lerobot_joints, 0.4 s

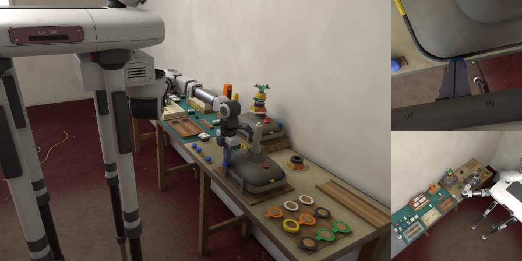R joints -60 89 99 139 98 85 100, 548 -53 872, 0 0 -100, 0 -100 0, 0. Torso joints 665. Base. Camera -27 -864 1470, 42 80 -43, 89 -46 2
{"j1.pos": -59.9, "j2.pos": 88.8, "j3.pos": 99.3, "j4.pos": 139.4, "j5.pos": 97.9, "j6.pos": 84.8, "j7.pos": 99.9, "grip.pos": 0, "t1.pos": 665.3, "forward.pos": 0.0, "left.pos": 0.0, "turn_left.pos": 0.0}

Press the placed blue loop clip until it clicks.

{"j1.pos": -60.2, "j2.pos": 89.3, "j3.pos": 98.1, "j4.pos": 139.6, "j5.pos": 96.0, "j6.pos": 85.3, "j7.pos": 100.2, "grip.pos": 35, "t1.pos": 665.3, "forward.pos": 0.1, "left.pos": -0.1, "turn_left.pos": 0.0}
